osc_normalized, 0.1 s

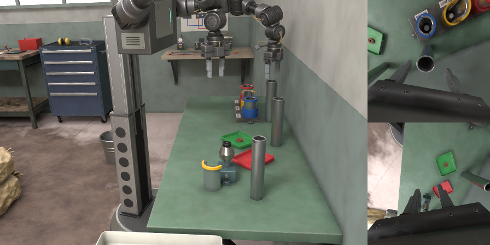R 451 -262 329, 0 0 -100, 76 65 0, 42. L 648 120 246, 0 0 -100, 41 91 0, 82. Base. Camera 775 -1584 646, -31 88 -36, 95 32 -4

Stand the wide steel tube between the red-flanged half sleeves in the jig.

[0.000, 0.000, 0.000, 0.000, 0.000, 0.000, 0.24, 0.001, -0.008, -0.007, 0.000, 0.000, 0.000, -0.49, 0.000, 0.000, 0.000]
